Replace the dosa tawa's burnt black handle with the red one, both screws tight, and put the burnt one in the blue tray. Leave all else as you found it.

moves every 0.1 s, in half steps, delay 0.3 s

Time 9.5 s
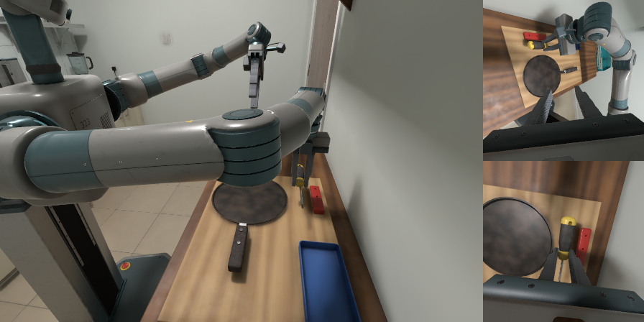C529 R546604401501600502599500485027e502534326 L510548438490571430490429430057e452529532

R427452447544500497500 L505508396504500498500
R427450447544500497500 L503510389504500498500e552484437
R425450448544498497500 L503510387504500498500e552480431
R428450448542498495500 L504508392
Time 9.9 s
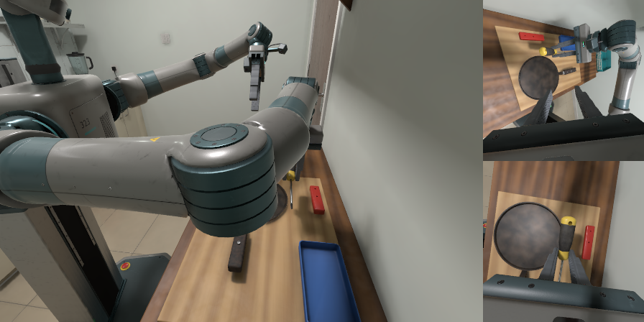C529 R535593393505597525599499486027e496533300 L511549429490571431490430429057e456529528

R431452451541498497500 L503508402503500500500
R437456456535498497500 L503508416503498500500
R446462461532498497500 L502506429
R456470471524500497500 L502504445
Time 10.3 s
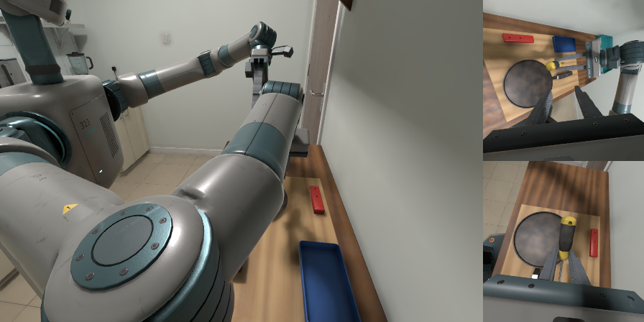C529 R523585384508587549599499486027e483538274 L512551409490573433490432427057e465526517

R468476479520500499500 L500502459501500499500
R478482488513500498500 L500502473
R485490492 L499500486
R491494498503498500500 L498498493
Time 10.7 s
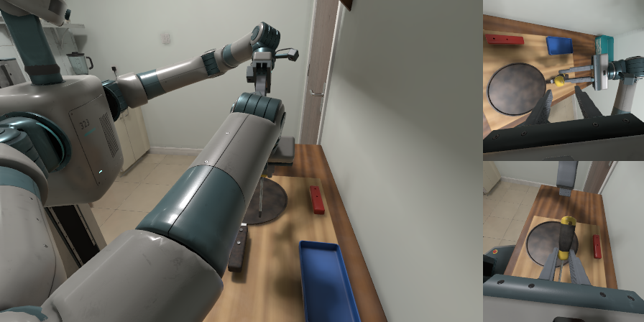C529 R513578376510575565599500486027e470543258 L513552396491574434490433426057e471524507

hold
hold
hold
hold
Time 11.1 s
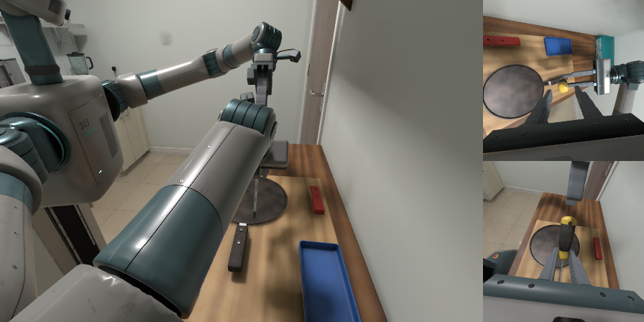C529 R510576374510571570599500486027e465544254 L513553392491575435490434426057e472524504

hold
R497498503 L496498504
R497498506 L496498507
hold
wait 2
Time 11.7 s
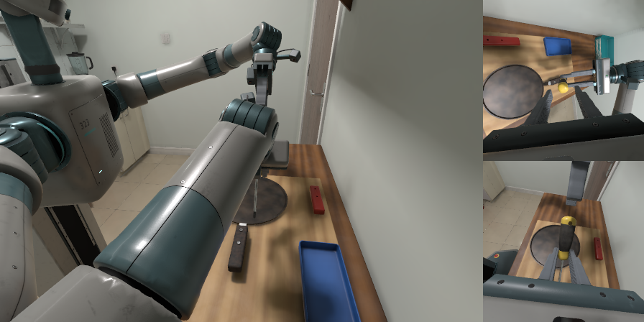C529 R510576374509571570599500487027e465545254 L513553391491575434490434426057e472524504

hold
L495516487499500499500e505504494
L493534472
L489552455
L491560448
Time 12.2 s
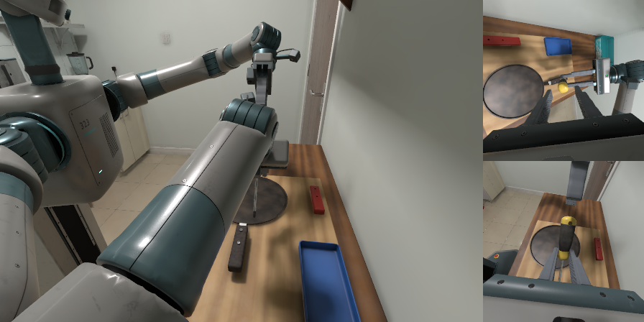C529 R510576375509571570599500487027e466545254 L513553392491575434490434426057e472524504

L492556449
L491548457
L491538468
L493526478
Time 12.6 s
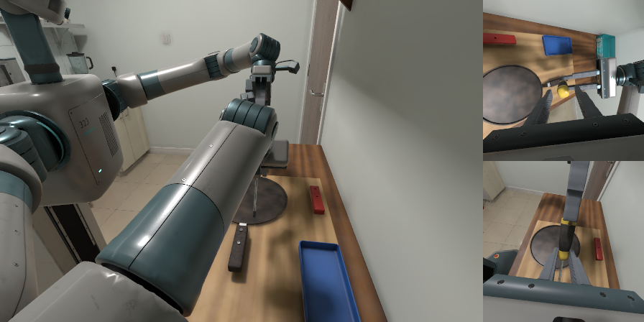C529 R510576375509571570599500487027e466544254 L512561385491575434490433426057e474527501

L495514487
hold
hold
hold
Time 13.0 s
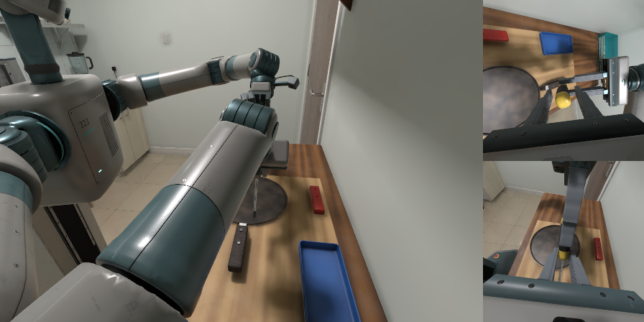C529 R510576375509571570599500487027e466544254 L511568378491575434490433426057e477530497

L499498501499498499460
L499498501499498499460
L497498503500500500460
L496498502500500500471
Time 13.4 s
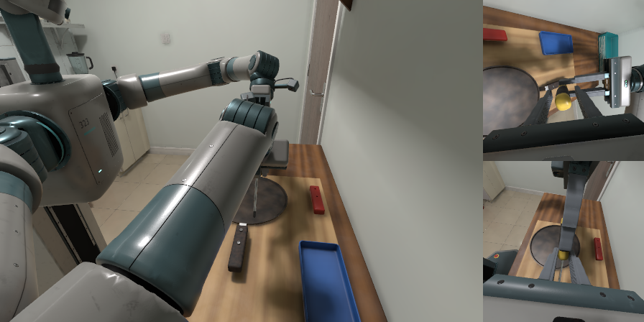C529 R510576375509571570599500487027e466544254 L511569378491575434490433426057e477531497

hold
hold
hold
R497498503501502499526
hold
